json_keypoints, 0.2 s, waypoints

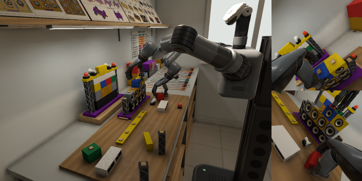R 498 -24 57, 0 0 -100, 93 37 0, 45, tips 17 15 124, 26 76 125, 6 77 125, -15 77 121. L 632 92 216, 1 0 -100, -100 1 -1, 63, tips 17 -7 124, 27 -86 125, 6 -86 125, -16 -87 121. Base. Camera 197 1074 508, 39 -86 -34, -92 -39 -5
{"right": {"points": [497.6, -23.8, 177.3, 467.4, -35.9, 57.3, 527.7, -11.8, 57.3], "thumb": [17.0, 15.1, 123.8], "index": [26.2, 76.2, 124.6], "middle": [5.6, 76.7, 124.6], "ring": [-15.2, 76.5, 120.8]}, "left": {"points": [630.4, 92.0, 335.9, 590.1, 92.1, 215.5, 673.0, 91.3, 216.3], "thumb": [16.7, -6.6, 123.6], "index": [27.1, -85.8, 125.0], "middle": [5.6, -86.0, 124.7], "ring": [-16.1, -86.6, 121.2]}, "base": [0.0, 0.0, 0.000]}

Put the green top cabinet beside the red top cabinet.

{"right": {"points": [497.9, -24.9, 207.3, 474.1, -33.2, 87.3, 521.0, -14.5, 87.3], "thumb": [18.1, 34.6, 120.7], "index": [25.3, 65.8, 123.6], "middle": [5.6, 71.2, 123.5], "ring": [-15.2, 74.2, 121.1]}, "left": {"points": [628.6, 123.6, 355.9, 587.4, 123.9, 235.8, 670.4, 122.5, 236.0], "thumb": [16.8, -6.6, 123.6], "index": [27.4, -86.1, 124.9], "middle": [5.6, -86.5, 124.8], "ring": [-16.5, -87.1, 121.2]}, "base": [0.1, 0.0, 0.000]}
